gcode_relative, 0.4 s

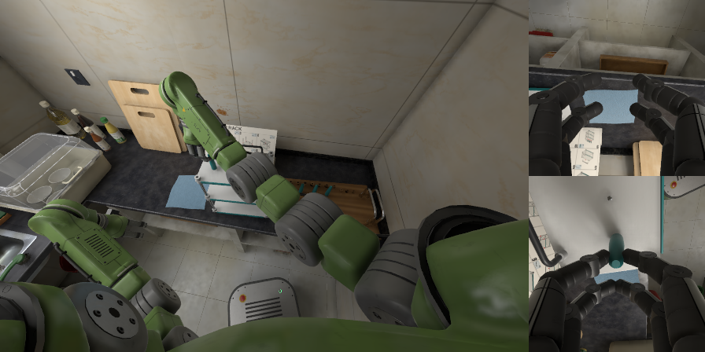R 594 139 395, 0 -1 -100, -92 39 -1, 10, tips 18 -13 146, 18 13 147, -18 3 144, -18 -8 144. L 398 434 247, 22 -5 -97, 26 96 0, 32, tips 18 24 146, 18 -24 147, -18 -24 146, -18 24 146. Base. Camera 106 -10 898, 57 -9 -81, -16 -99 0

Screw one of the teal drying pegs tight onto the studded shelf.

T1 G91 G1 X9.3 Y-10.2 Z-1.1 A-0.2 B0.1 C-48.2 S0.0
